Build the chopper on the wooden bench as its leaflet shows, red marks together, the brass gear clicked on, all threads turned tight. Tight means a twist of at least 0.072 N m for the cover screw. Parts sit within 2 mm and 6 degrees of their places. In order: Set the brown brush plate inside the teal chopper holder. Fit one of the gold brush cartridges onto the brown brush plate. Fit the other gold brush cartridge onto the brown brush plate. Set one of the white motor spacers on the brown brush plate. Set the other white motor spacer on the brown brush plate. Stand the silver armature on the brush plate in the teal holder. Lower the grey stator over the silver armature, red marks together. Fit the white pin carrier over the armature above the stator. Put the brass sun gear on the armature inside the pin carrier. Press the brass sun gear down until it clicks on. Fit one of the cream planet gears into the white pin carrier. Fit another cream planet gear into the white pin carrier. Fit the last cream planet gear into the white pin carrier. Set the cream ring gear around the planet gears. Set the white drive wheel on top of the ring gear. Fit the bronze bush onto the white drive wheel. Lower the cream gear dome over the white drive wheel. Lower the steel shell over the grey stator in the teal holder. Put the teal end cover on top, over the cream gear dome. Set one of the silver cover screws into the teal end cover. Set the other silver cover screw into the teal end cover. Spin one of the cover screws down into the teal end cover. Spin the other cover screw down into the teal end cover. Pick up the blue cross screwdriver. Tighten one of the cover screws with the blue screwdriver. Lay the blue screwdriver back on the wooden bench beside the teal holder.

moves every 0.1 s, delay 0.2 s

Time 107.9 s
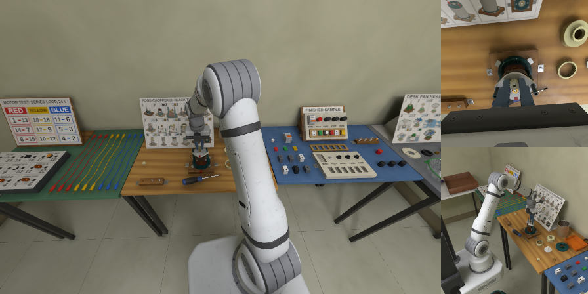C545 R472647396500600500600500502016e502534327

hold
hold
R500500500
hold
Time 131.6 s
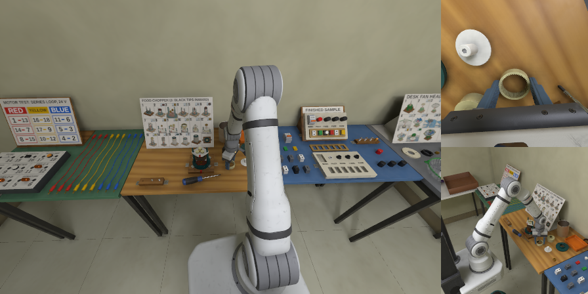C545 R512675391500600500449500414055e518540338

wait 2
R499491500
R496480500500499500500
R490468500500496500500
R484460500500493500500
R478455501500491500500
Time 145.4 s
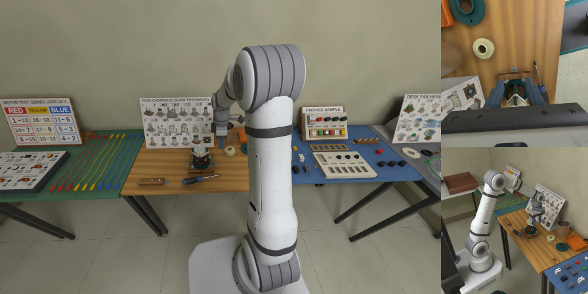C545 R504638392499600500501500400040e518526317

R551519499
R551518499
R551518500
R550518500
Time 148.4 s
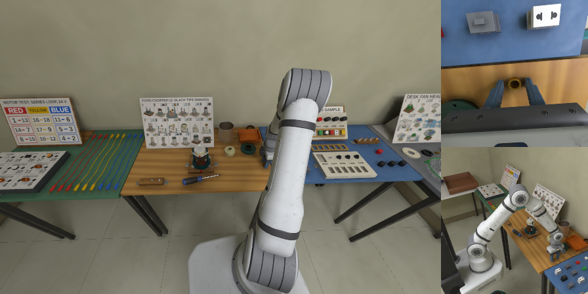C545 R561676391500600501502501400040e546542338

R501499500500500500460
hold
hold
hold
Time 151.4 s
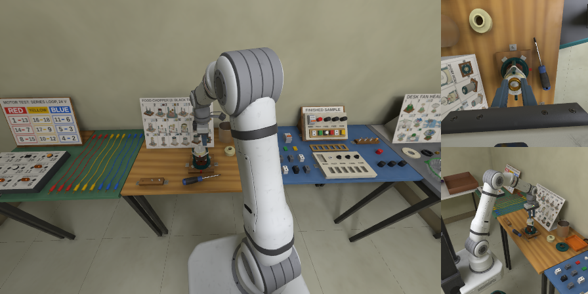C545 R476634393500600500502500400022e507528318

R494504500
hold
R500500500
hold
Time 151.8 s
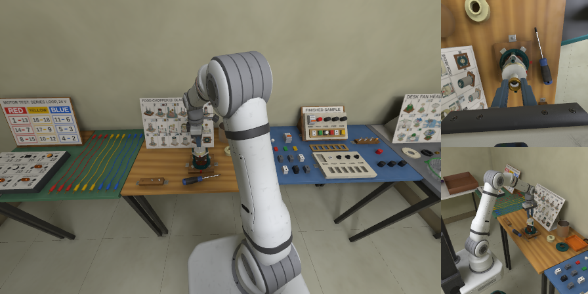C545 R472635393500600500502500400022e505529319

hold
R500500500
hold
R500501500
hold
R501501500
R501501500
R500502500
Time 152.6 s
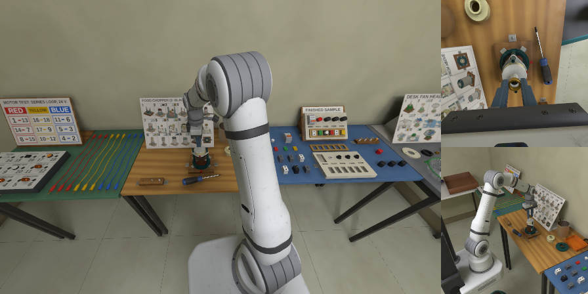C545 R472636393500600500502500400022e505529319

R500503500
R500503500
R500503500
R500504500
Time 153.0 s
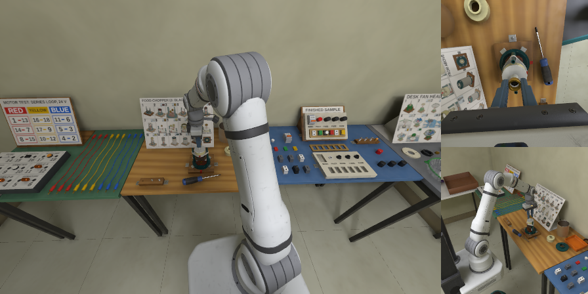C545 R472637393500600500502500400022e505530320

R500505500
R500506500
R500506499
R500506499
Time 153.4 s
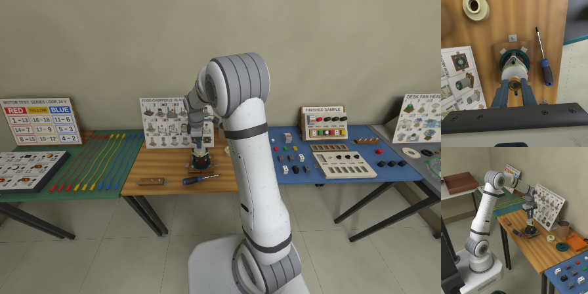C545 R472639393500600500502500400022e504530321

R500505500
R500505500
R500506500
R500505499
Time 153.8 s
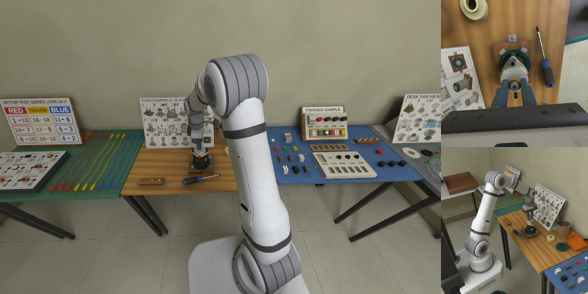C545 R472641393500600500502500400022e504531322

R500503500
hold
hold
hold
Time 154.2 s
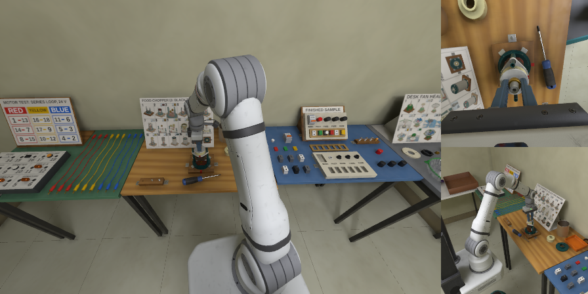C545 R472643393500600500502500400022e504531323

R500499500501501500510
R500500500501501500506
R500500499500500500500
hold
R500495500
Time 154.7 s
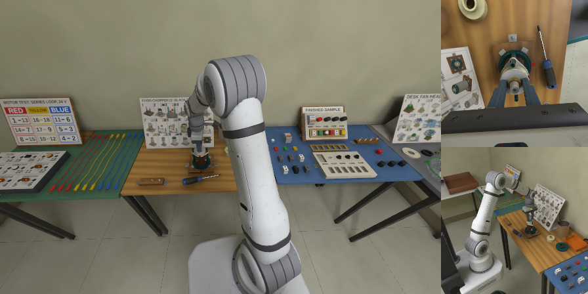C545 R472643393500600500502500400028e504531322

R500487500
R503479502
R509476505
R520479511
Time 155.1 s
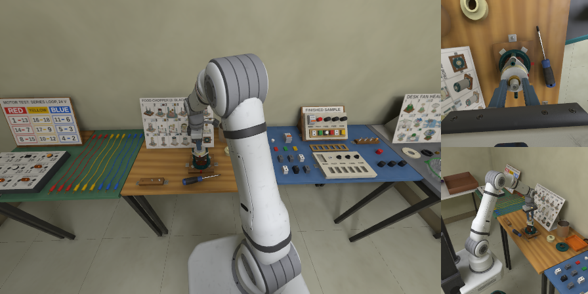C545 R473638393500600500502500400028e505530321

R533489519
R542503525500500500522
R543516526
R540525524
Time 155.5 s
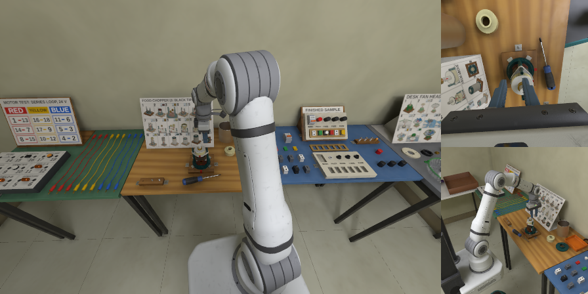C545 R485634400499600500502500400028e510530322

R536534521
R533539519
R531540519
R528538517
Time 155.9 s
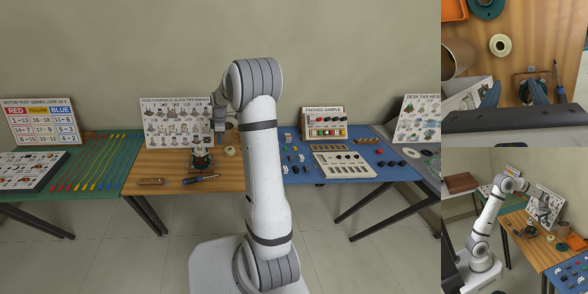C545 R501647409499600500502500400050e515536333

R525534515
R519527511501501499500
R512519507
R505512503
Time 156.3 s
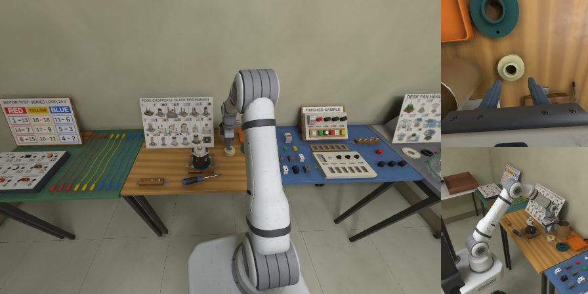C545 R511662415500600500501500400050e519544342

hold
R500501500
hold
hold
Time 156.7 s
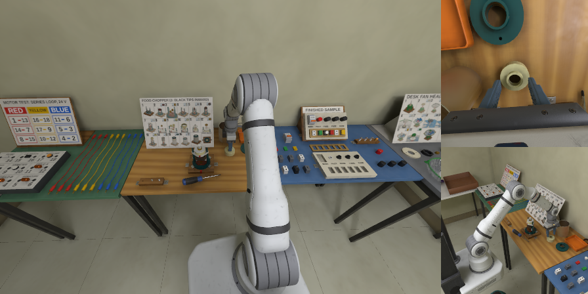C545 R513665416500600501501501400050e519546344

R500505500499499500500
R501510499
R501512499
R500509499500500501500
R500505500
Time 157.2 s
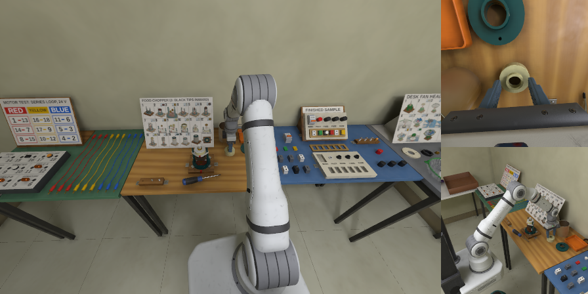C545 R513668416500600500502500400050e519548346

hold
R500500500
R500499499500500500460
R500499500500500500460
R500500500500500500460
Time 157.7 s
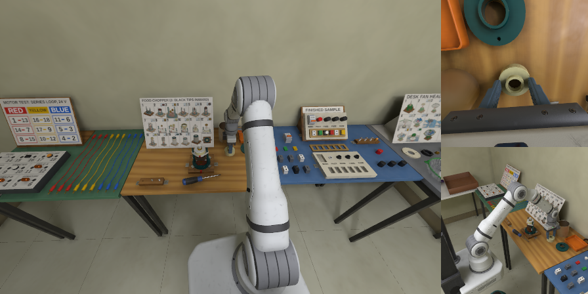C545 R513670416499600500502500400050e519549347

R500500500500500500460
R500500499500500500466
hold
R500500500
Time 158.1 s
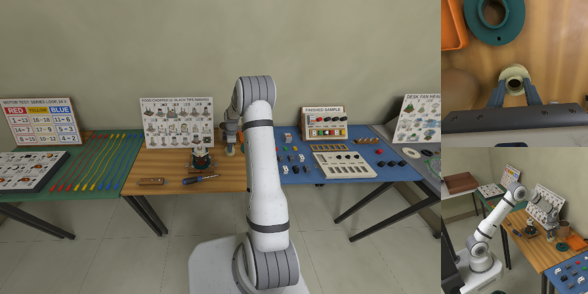C545 R513669416499600500502500400033e519548347

hold
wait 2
R499492499
R497482498
R491469495
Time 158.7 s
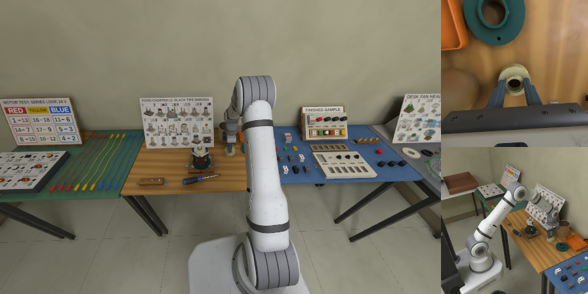C545 R513669416499600500502500400033e519548346

R485461491
R480456488
R477455486
R476455485
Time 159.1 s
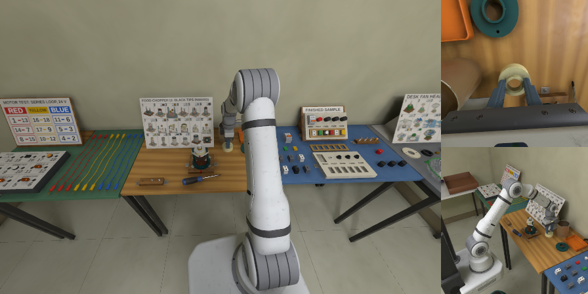C545 R507653413499600500502500400033e517540338

R476456485
R475458485500500500500
R473462485
R467471481
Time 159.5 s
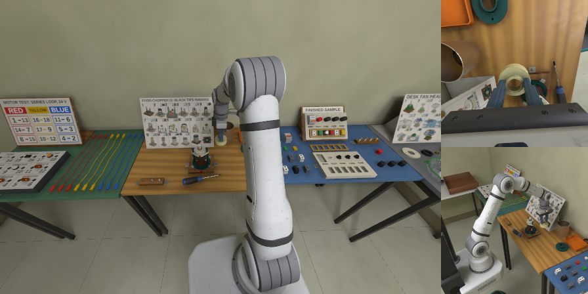C545 R497635407500600500502500400033e514531326

R461481477
R458491475
R461499477
R471510483
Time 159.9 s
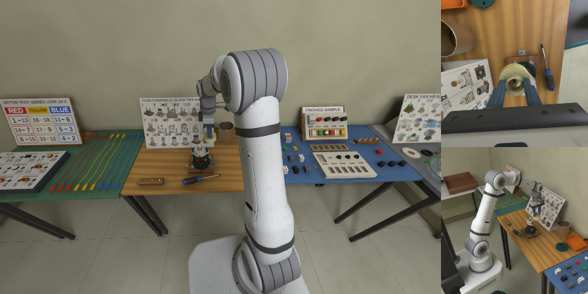C545 R481626398500600501502501400033e510527318

R482519489
R491520495
R497515498500500500500
R500507500
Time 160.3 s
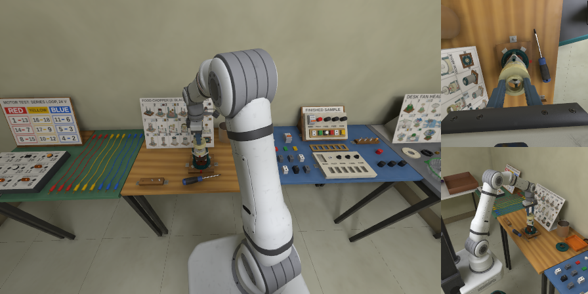C545 R472632393500600500502500400033e506528318

R501502500
hold
hold
hold
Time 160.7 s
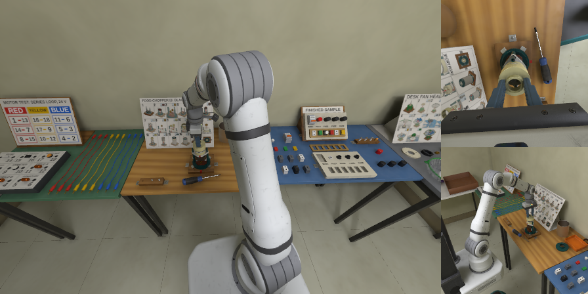C545 R472634392500600500502500400033e505529319

R500500500
R500501500500500501500
R500502500
R501502500
R500502500
R500502500
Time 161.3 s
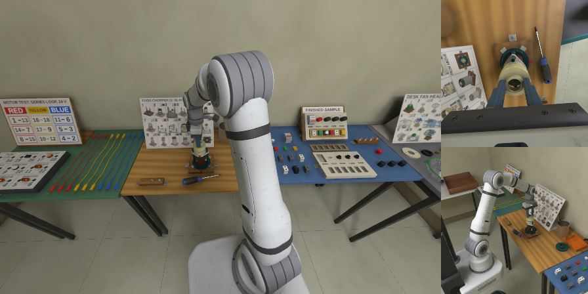C545 R472635393499600500502500400033e505529319

R500503500
R500503500
R500504500
R500505500
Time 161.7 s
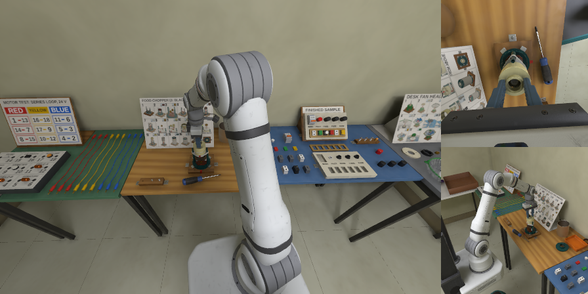C545 R472636393499600500502500400033e505529319

R500505500
R500505499
R500506499
R500506500
